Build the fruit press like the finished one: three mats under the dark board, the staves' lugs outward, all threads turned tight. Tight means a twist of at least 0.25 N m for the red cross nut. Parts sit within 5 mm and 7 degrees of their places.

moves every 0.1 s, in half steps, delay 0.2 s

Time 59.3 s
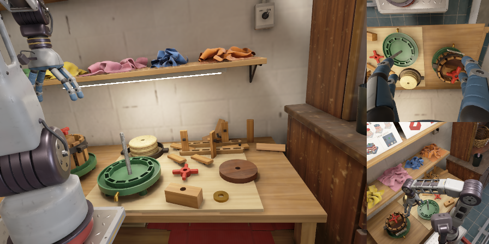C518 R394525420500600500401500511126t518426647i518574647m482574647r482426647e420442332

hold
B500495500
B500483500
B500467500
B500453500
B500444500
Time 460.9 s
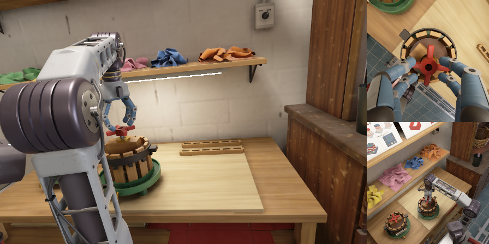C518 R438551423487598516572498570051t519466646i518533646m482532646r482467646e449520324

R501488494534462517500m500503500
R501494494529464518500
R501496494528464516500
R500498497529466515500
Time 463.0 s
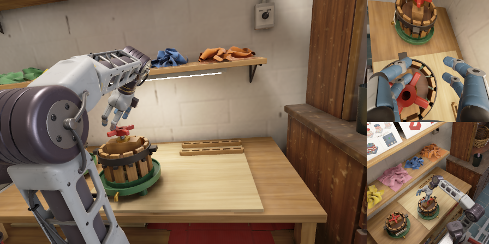C518 R433553440450577540532474591060t519462646i518538646m482538646r482458647e446519326

R566506438
R525504415r500499500
R485500413r500498500
R444500435r500497500
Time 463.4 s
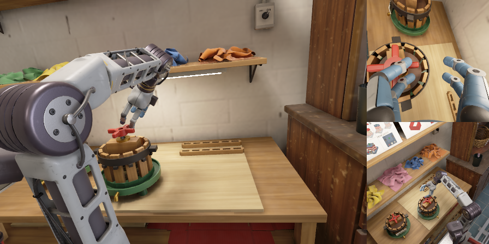C518 R449554434449576540532473591060t519462646i518538646m482538646r482465646e441520323

R419500467r500496500
R415500511
R427502547r500496501
R462504578
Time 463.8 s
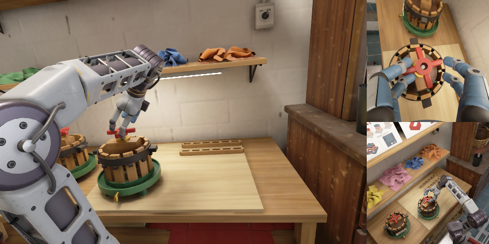C518 R437554423450577540531473591060t519462646i518538646m482538646r482463646e440523310

R499502587
R545502574
R575502548r500503500
R592506504r500505499
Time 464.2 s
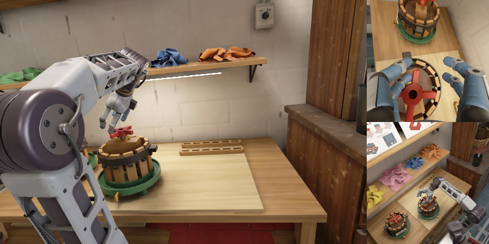C518 R431554438450577540531473591060t519462646i518538646m482538646r482457647e446520324

R584508465
R554506430
R519508414
R470500417
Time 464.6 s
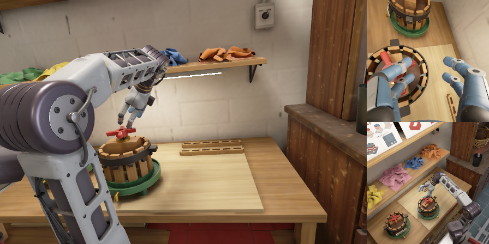C518 R447554437450577540532474591060t519462646i518538646m482538646r482464646e443520325

R435500439
R416500480r500498500
R416502520
R437502559r500497500
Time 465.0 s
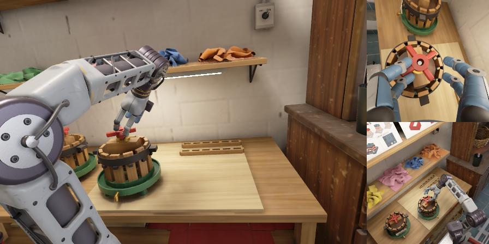C518 R440555423450576540531473591060t519462646i518538646m482538646r482464646e439523311

R470502582
R515504585
R553504571r500502501
R581504533
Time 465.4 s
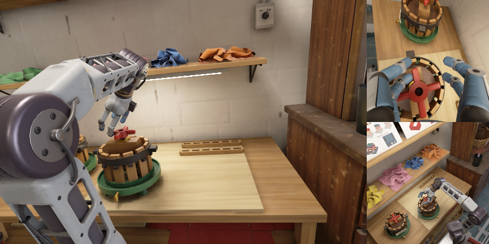C518 R430555435450577540531473591060t519462646i518538646m482538646r482459646e445520321

R596508496r500507500
R576506451
R548504425
R501504410r500498500
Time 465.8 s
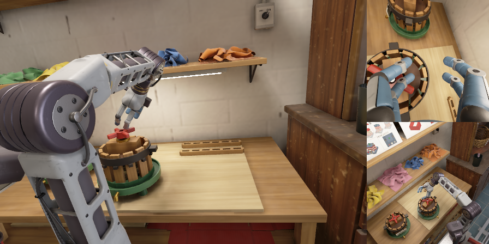C518 R445555440449577540532474591060t519462646i518538646m482538646r482463647e444519327

R461500421
R427500453r500497500
R413502489
R422502533r500496500
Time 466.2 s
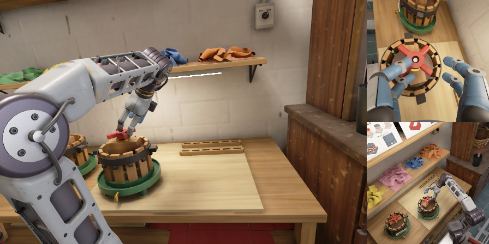C518 R443556424450576540531473591060t519462646i518538646m482538646r482465646e438523312

R444502564
R480502582
R513502579
R540502560r500503500
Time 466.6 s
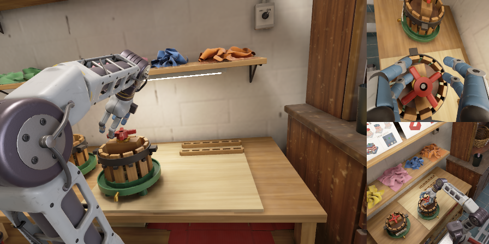C518 R430556431450577540531473591060t519462646i518538646m482538646r482459646e445521317

R550504537
R552506518r500504500
R542508505r500501501
R526508500
